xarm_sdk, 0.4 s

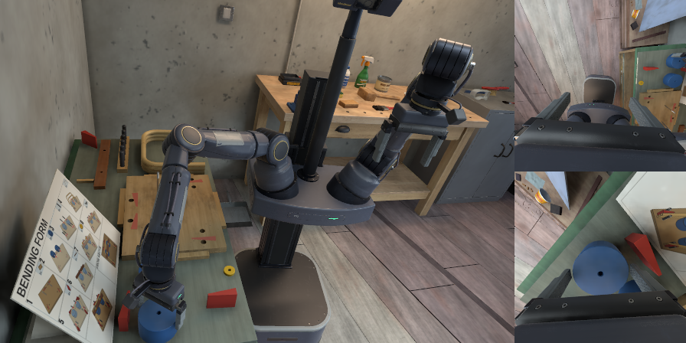R 537 -499 802, 0 0 -100, -50 -87 0, 110. L 446 20 1259, 0 0 -100, 0 -100 0, 110. Base. Camera 1076 -432 1601, -83 17 -54, 9 98 16
right.set_servo_cartesian([536.8, -499.5, 801.7, 180.0, 0.3, -30.0])
right.set_gripper_position(850)
left.set_servo_cartesian([445.5, 20.0, 1258.9, -179.9, 0.1, 0.0])
left.set_gripper_position(850)
base.move(0.0, 0.0, 0.0)

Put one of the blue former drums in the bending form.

right.set_servo_cartesian([536.4, -499.5, 783.5, 179.8, 0.0, -30.0])
right.set_gripper_position(541)
left.set_servo_cartesian([445.5, 20.1, 1259.0, -180.0, 0.0, 0.0])
